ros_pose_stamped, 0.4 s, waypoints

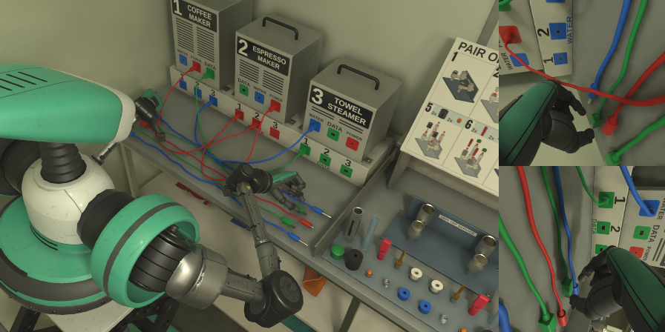R 527 -235 30, 17 -74 -65, 98 22 0, 13, tips 15 27 124, 15 66 125, 6 44 74, -10 40 66, -21 39 59. L 534 410 32, 0 77 -63, -100 1 0, 13, tips 15 -27 124, 15 -67 125, 7 -44 74, -10 -40 66, -21 -39 59. Base. Camera -221 -588 983, 58 41 -71, 61 -79 4
right_pose: {position: {x: 0.5275, y: -0.2349, z: 0.0303}, orientation: {x: 0.566, y: 0.710, z: -0.263, w: 0.327}}
right_gripper: {position: 0.0129}
right_thumb: {thumb_x: 0.0151, thumb_y: 0.0272, thumb_z: 0.1241}
right_index: {index_x: 0.0154, index_y: 0.0663, index_z: 0.1249}
right_middle: {middle_x: 0.0061, middle_y: 0.0439, middle_z: 0.0742}
right_ring: {ring_x: -0.0099, ring_y: 0.0402, ring_z: 0.0657}
right_little: {little_x: -0.0212, little_y: 0.0391, little_z: 0.0593}
left_pose: {position: {x: 0.5341, y: 0.4104, z: 0.0317}, orientation: {x: -0.635, y: 0.643, z: 0.303, w: 0.303}}
left_gripper: {position: 0.0129}
left_thumb: {thumb_x: 0.0152, thumb_y: -0.0272, thumb_z: 0.1245}
left_index: {index_x: 0.0154, index_y: -0.0666, index_z: 0.1254}
left_middle: {middle_x: 0.0067, middle_y: -0.0436, middle_z: 0.0736}
left_ring: {ring_x: -0.0097, ring_y: -0.0401, ring_z: 0.0659}
left_little: {little_x: -0.0212, little_y: -0.0392, little_z: 0.0593}
base: {forward: 0.0000, left: 0.0000, turn_left: 0.000}

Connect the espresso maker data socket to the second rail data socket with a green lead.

right_pose: {position: {x: 0.5268, y: -0.2341, z: 0.0126}, orientation: {x: 0.568, y: 0.708, z: -0.264, w: 0.327}}
right_gripper: {position: 0.0130}
right_thumb: {thumb_x: 0.0149, thumb_y: 0.0266, thumb_z: 0.1240}
right_index: {index_x: 0.0152, index_y: 0.0666, index_z: 0.1249}
right_middle: {middle_x: 0.0057, middle_y: 0.0439, middle_z: 0.0734}
right_ring: {ring_x: -0.0100, ring_y: 0.0401, ring_z: 0.0657}
right_little: {little_x: -0.0217, little_y: 0.0390, little_z: 0.0593}
left_pose: {position: {x: 0.5357, y: 0.4142, z: 0.0111}, orientation: {x: -0.635, y: 0.643, z: 0.303, w: 0.302}}
left_gripper: {position: 0.0132}
left_thumb: {thumb_x: 0.0152, thumb_y: -0.0266, thumb_z: 0.1247}
left_index: {index_x: 0.0151, index_y: -0.0661, index_z: 0.1255}
left_middle: {middle_x: 0.0066, middle_y: -0.0436, middle_z: 0.0729}
left_ring: {ring_x: -0.0097, ring_y: -0.0402, ring_z: 0.0662}
left_little: {little_x: -0.0206, little_y: -0.0395, little_z: 0.0591}
